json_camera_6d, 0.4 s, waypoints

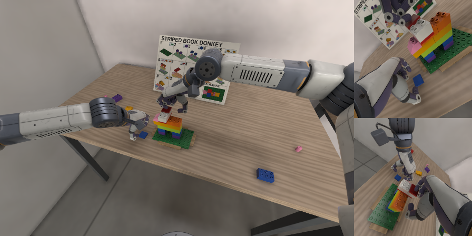R -16 -27 543, -2 70 72, -95 -24 21, 23, tips 16 20 106, 17 72 105, 6 43 74, -10 41 65, -22 39 59. L -151 58 601, 0 70 71, -39 66 -64, 30, tips 16 -16 107, 16 -78 108, 6 -44 74, -10 -40 66, -21 -39 59. Base. Head -2 46. Camera 1245, 0 -70 -71
{"right": {"position": [-0.016, -0.027, 0.543], "rotation": [-0.314, 0.678, -0.664, -0.949, -0.236, 0.208], "gripper": 0.023, "thumb": [0.016, 0.020, 0.106], "index": [0.017, 0.072, 0.105], "middle": [0.006, 0.043, 0.074], "ring": [-0.010, 0.041, 0.065], "little": [-0.022, 0.039, 0.059]}, "left": {"position": [-0.151, 0.058, 0.601], "rotation": [0.921, 0.277, -0.273, -0.389, 0.658, -0.645], "gripper": 0.030, "thumb": [0.016, -0.016, 0.107], "index": [0.016, -0.078, 0.108], "middle": [0.006, -0.044, 0.074], "ring": [-0.010, -0.040, 0.066], "little": [-0.021, -0.039, 0.059]}, "base": [0.000, 0.000, 0.000], "head": [-0.034, 0.796]}

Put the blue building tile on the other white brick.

{"right": {"position": [-0.015, -0.019, 0.548], "rotation": [-0.311, 0.676, -0.668, -0.950, -0.222, 0.218], "gripper": 0.025, "thumb": [0.017, 0.020, 0.107], "index": [0.016, 0.076, 0.111], "middle": [0.006, 0.044, 0.074], "ring": [-0.010, 0.041, 0.065], "little": [-0.021, 0.039, 0.059]}, "left": {"position": [-0.148, 0.065, 0.609], "rotation": [0.921, 0.277, -0.274, -0.389, 0.657, -0.646], "gripper": 0.024, "thumb": [0.017, -0.020, 0.106], "index": [0.017, -0.073, 0.108], "middle": [0.006, -0.044, 0.074], "ring": [-0.010, -0.041, 0.065], "little": [-0.021, -0.039, 0.059]}, "base": [0.000, 0.000, 0.000], "head": [-0.035, 0.796]}
